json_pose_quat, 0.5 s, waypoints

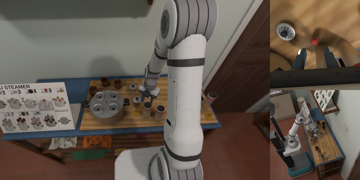R 448 22 96, -12 7 -99, -54 -84 0, 42. Base. Camera 1 142 753, 64 -6 -77, -10 -100 0
{"arm": {"position": [0.448, 0.022, 0.096], "rotation": [0.018, -0.957, 0.281, 0.067], "gripper": 0.042}, "base": [0.000, 0.000, 0.000]}

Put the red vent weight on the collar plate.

{"arm": {"position": [0.449, 0.023, 0.040], "rotation": [0.019, -0.958, 0.279, 0.065]}}
